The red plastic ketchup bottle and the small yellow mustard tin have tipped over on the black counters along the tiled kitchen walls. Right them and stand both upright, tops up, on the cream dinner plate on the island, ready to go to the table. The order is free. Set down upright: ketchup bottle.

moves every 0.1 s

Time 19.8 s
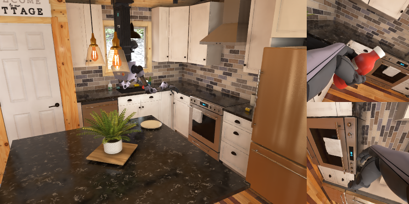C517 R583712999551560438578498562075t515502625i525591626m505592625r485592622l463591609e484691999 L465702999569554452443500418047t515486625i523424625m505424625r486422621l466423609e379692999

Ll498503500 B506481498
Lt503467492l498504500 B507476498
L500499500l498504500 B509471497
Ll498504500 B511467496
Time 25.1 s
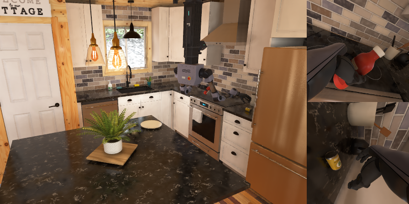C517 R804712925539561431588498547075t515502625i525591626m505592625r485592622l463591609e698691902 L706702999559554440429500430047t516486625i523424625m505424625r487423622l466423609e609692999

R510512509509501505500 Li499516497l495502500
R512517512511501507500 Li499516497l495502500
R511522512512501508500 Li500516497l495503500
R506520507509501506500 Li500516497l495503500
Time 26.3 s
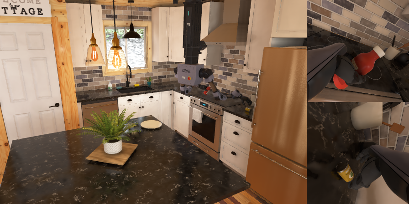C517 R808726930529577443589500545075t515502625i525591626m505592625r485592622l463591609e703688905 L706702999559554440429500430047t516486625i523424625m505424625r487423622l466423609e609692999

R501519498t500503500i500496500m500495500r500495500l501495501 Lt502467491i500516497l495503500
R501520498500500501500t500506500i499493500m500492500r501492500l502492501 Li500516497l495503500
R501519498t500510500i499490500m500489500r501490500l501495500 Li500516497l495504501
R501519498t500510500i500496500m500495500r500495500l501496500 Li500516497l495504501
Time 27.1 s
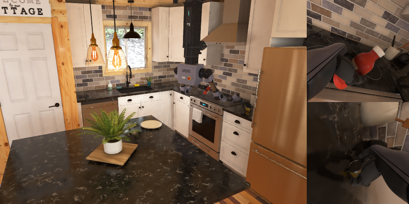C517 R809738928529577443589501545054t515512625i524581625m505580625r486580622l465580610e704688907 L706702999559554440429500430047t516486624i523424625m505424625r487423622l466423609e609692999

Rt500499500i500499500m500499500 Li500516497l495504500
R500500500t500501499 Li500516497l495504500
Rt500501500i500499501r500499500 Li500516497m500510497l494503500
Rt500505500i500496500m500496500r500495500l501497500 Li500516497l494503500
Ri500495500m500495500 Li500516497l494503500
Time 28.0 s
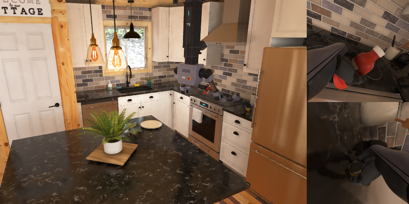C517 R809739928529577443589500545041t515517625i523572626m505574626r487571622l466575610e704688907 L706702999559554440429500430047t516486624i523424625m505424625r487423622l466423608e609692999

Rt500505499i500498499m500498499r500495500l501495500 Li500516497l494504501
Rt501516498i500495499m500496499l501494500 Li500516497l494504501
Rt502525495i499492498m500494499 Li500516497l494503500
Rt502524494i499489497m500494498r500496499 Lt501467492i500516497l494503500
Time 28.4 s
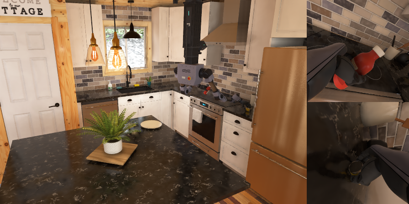C517 R809739928529577443589500545037t516521624i523572626m505574626r487569622l467569610e704688907 L706702999559554440429500430047t516486624i523424625m505424625r487423622l466423609e609692999

Rt501524494i499487497m500491498l500498500 Li500516497l494503500
Ri499486497l501498500 Li500516497l494503500
Lt502467492i500516497l494504500
Ri499487497 Li500516497l494504500
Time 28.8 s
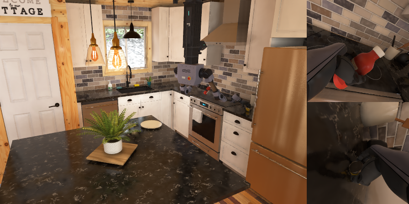C517 R809739928529577443589500545037t515521624i523571626m505573626r487568622l468567610e704688907 L706702999559554440429500430047t515486624i523424625m505424625r486423622l466423609e609692999

R500499501 Li500516497l494504500
R500494501 Li500516497l494503500
R500487501 Li500516497l494503500
R499477506502500501500 Li500516497l494504500
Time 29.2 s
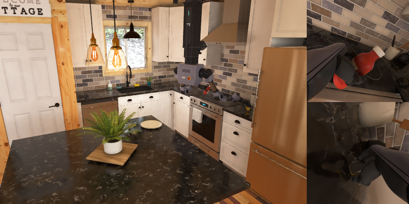C517 R808735928528577443589500545037t515521624i523571626m505573626r487568622l468567610e703688906 L706702999559554440429500430047t515486624i523424625m505424625r486422622l466423608e609692999

R497468514504499503500 Li500516497l494504500
R492469526508498506500 Li500516497l494504500
R486477537512497509500 Li500516497l494504500
R483485541513497511500 Lt503467492i500516497l494504501
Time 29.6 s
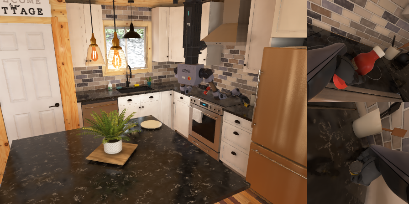C517 R804724942522587456587503549037t515521624i523571626m505573626r487568622l468567610e704688909 L706702999559554440429500430047t515486624i523424625m505424625r486423622l466423608e609692999

R482490540513496512500 Li500516497l494504501
R481492539514495512500 Li500516497l493504500
R480494538514495512500 Li500516497l493503500
R479495537513495513500 Li500516497l493503500
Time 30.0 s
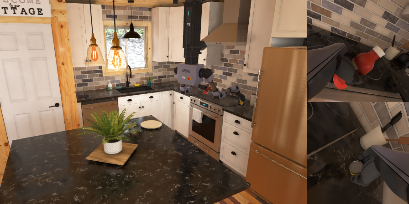C517 R795721959508597475583507556037t515521624i523571626m505573626r487568622l468567610e704686915 L706702999559554440429500430047t516486624i523424625m505424625r487423622l466423609e609692999

R478495536513495512500 Li500516497l493503500
R477495536513495512500 Li500516497l493503500
R477497534513495512500 Li500516497l493503500
R477496534513495513500 Li500516497l493504500
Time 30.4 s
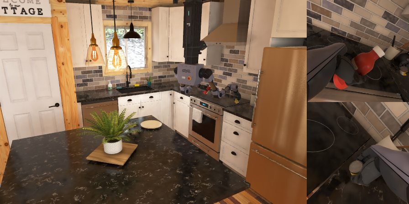C517 R784719976492599495576510564037t515521624i523571626m505573626r487568622l468567610e704685919 L706702999559554440429500430047t516486624i523424625m505424625r487423622l466423608e609692999

R476497533513495513500 Li500516497l493504500
R474497533513495513500 Li500516497l493504500
R474497531513495512500 Li500516497l493504500
R473496532514494512500 Li500516497l493504500
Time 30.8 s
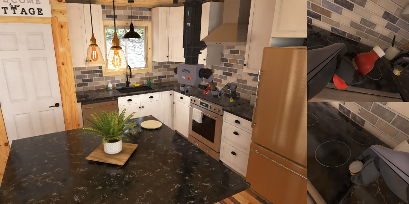C517 R771718991473595512568510572037t515521624i523571626m505573626r487568622l468567610e703685922 L706702999559554440429500430047t516486624i523424625m505424625r487423622l466423608e609692999

R473495531513494512500 Li500516497l493504500
R473494530513495513500 Li500516497l493504501
R472494531513495513500 Li500516497l493504501
R472494530513495513500 Li500516497l493504500
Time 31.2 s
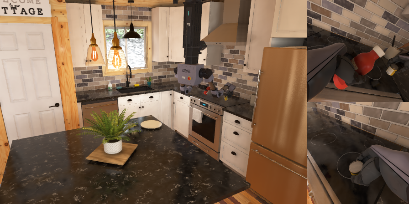C517 R758715999454585527560507580037t515521624i523571626m505573626r487568622l468567610e702685925 L706702999559554440429500430047t516486624i523424625m505424625r487423622l466423609e609692999

R471493529513495513500t503523494m500490497 Li500516497l492503500
R471491528513495512500 Li500516497l492503500
R470490528512495512500 Li500516497l493503500
R473491524511496511500 Li500516497l492503500
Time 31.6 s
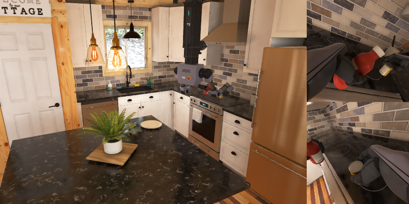C517 R745710999437569537553502585037t516521624i523571626m505573626r487567622l468567610e699684929 L706702999559554440429500430047t516486624i523424625m505424625r487423622l466423608e609692999

R479493519509497509500 Li500516497l492503500
R488496510505498506500 Lt502467492i500516497l492504500
R497498504 Li500516497l492504500
Li500516497l492504500
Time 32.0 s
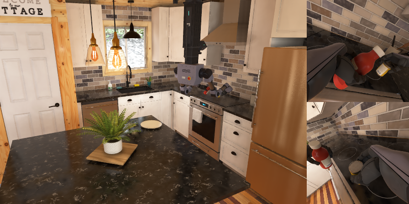C517 R740708999432562540550500586037t516521624i523571626m505573626r487567622l468567610e698684931 L706702999559554440429500430047t516486624i523424625m505424625r487423622l466423608e609692999

Li500516497l492504500
R500500500 Li500516497l492504500
Li500516497l492504501 B498500502
Li500516497l492504501 B495501507
Li500516497l492504500 B490501513
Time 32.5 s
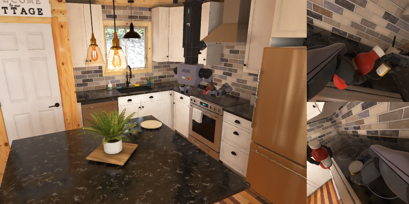C517 R738708999432562539549500587037t516521624i523571626m505573626r487567622l468567610e697684931 L704702999560554441430500429047t516486624i523424625m505424625r487423622l466423609e608692999

Li500516497l492503500 B486501519
Li500516497l492503500 B482501524
Li500516497l492504500 B478502529
Li500516497l492504500 B474502534
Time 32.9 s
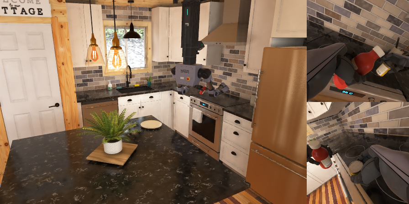C517 R724708999429562533542500591037t516521624i523571626m505573626r487567622l468567610e691684932 L687702999564554446436500423047t516486624i523424625m505424625r487423622l466423608e597692994

Li500516497l492504500 B470502540
Li500516497l492504500 B466502545
Li500516497l492504500 B463503549
Li500516497l492504500 B460503553
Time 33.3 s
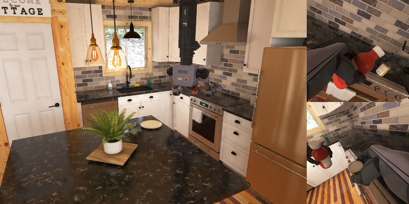C517 R698708999425562523529500596037t516521624i523571626m505573626r487567622l468567610e680684932 L658702999571554456447500415047t516486624i523424625m505424625r487423622l466423608e578692981

Li500516497l492504500 B456503558
Li500516497l492504500 B453502562
Rt501523494 Li500516497l492504501 B450502567
Li500516497r500504499l492504501 B448502568
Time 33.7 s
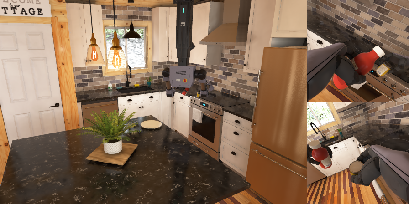C517 R662709999422562507510501600037t516521624i523571626m505573626r487567622l468567610e664684930 L619702999579554470465500406047t516486624i523424625m505424625r487423622l466423608e554692959

Li500516497l492504500 B446502571
Li500516497l491503500 B443502576
Li500516497l491503500 B441502579
Li500516497l491504500 B439502580
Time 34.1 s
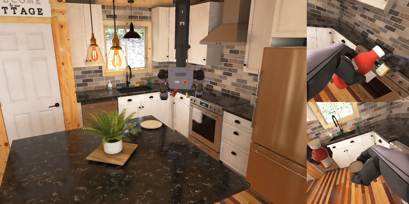C517 R619708999422562489487500599037t515521624i523571626m505573626r487567622l468567610e645684924 L575702999583554489487500401047t516486624i523424625m505424625r486422621l466423608e532692928

Li500516497r500504500l491504500 B439502581
Li500516497r500504500l491504500 B437502583
Li500516497l491504500 B438502583
Li500516497l491504500 B437502583
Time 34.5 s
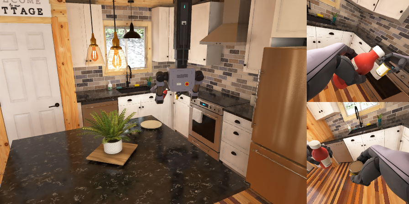C517 R577709999427562470462501592037t515521624i523571626m505573626r487567622l468567610e627684912 L534702990583554511513500401047t516486624i523424625m505424625r486422622l466423608e516692887

Li500516497r500505499l491504500 B437502584
Li500516497r500505499l491504501 B435502586
Li500516497r500505499l491504501 B436502584
Li500516497l491504500 B436502584
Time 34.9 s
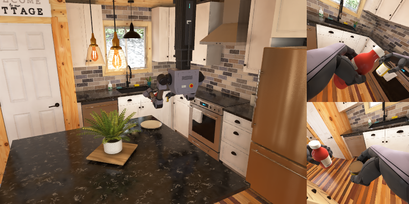C517 R541708967438562452439500580037t515521624i523571626m505573626r487567622l468567610e611684896 L502702947578554532538500407047t516486624i523424625m505424625r487423622l466423609e511692843

Li500516497l491503500 B438502583
Li500516497l491503500 B439502582
Li500516497r500504499l491504500 B440502579
Li500516497l491504500 B442502577
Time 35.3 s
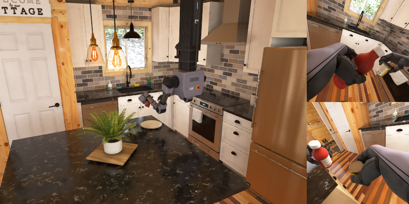C517 R516708929451562438422500562037t515521624i523571626m505573626r487567622l468567610e601684877 L482702899568554550560500420047t516486624i523424625m505424625r486423621l466423608e517692801

Li500516497l491504500 B443502576
Li500516497l491504500 B447503571
Li500516497l491504500 B449503568
Li500516497l491504500 B450502566
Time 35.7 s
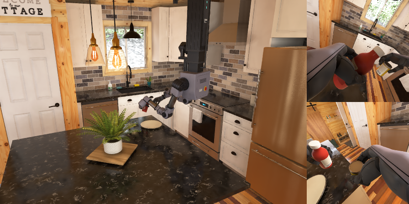C517 R502708891466562429410500544037t515521624i523571626m505573626r487567622l468567610e596684858 L476702855555554563575500434047t516486624i523424625m505424625r486423621l466423608e531692766

Li500516497l491504501 B454502561
Li500516497r500504500l491504501 B456502558
Li500516497r500504500l491504500 B461503552
Li500516497l490503500 B464503548
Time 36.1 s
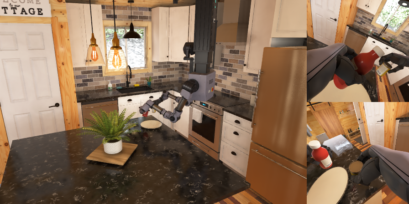C517 R497709860478562424404500528037t515521624i523571626m505573626r487567622l468567610e596684843 L477702820544554572586500448047t516486624i523424625m505424625r486422622l466423608e548692741

Li500516497r500505499l490503500 B467502544
Li500516497r500505499l491504500 B471502538
Li500516497r500505499l491504500 B475502533
Li500516497l490504500 B479502528
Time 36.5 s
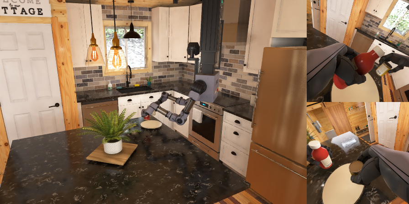C517 R497709838487562422401500517037t515521624i523571626m505573626r487567622l468567610e597684832 L482702796535554576591500458047t516486624i523424625m505424625r487423622l466423608e562692725

Li500516497l490504500 B483502523
Li500516497l490504500 B486501518
Li500516497l490504500 B490501513
Rm500490496 Li500516497l490505501 B495500507
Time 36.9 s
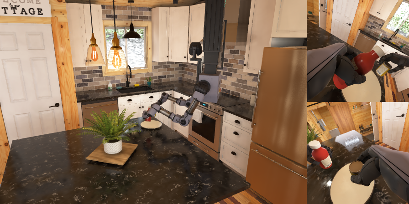C517 R498709829491562422401500512037t515521624i523571626m505573626r487567622l468567610e598684827 L485702787531554578593500463047t516486624i523424625m505424625r487423622l466423608e569692718

Li500516497l490505501
Li500516497l490504500
Li500516497l490503500
Li500516497l490503500
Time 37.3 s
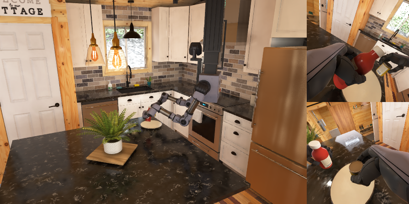C517 R497708829491562422401500512037t515520624i523571625m505573625r487567622l468567610e598684827 L484702787531554578593500463047t516486624i523424625m505424625r487423622l466423608e570692718

Li501516497l490504500
Li501516497l490504500
Li501516497l490504500
Li501516497l490504500
Li501516497l490505500
Li501516497l490505500
R499501498 L500501502502500499500i501516497l490505501
R498505494501500500500 L500504507506500498500i501516497r500504499l490504501
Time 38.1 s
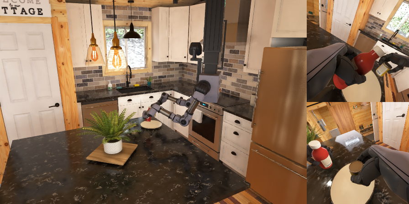C517 R497709829491562422401500512037t515520624i523571625m505573625r487567622l468567610e598684827 L485702787532553579593500463047t516486624i523424625m505424625r487423621l466424608e570692718

R496509490 L501508512510500497500i501516497l490504500
R495511488502500500500 L502512516513501497500i501515497l489504500
R496513489 L502514517515501496500i501515497r500504499l489504500
R496514489502500500500 L502515516516500496500i501516497l490504500
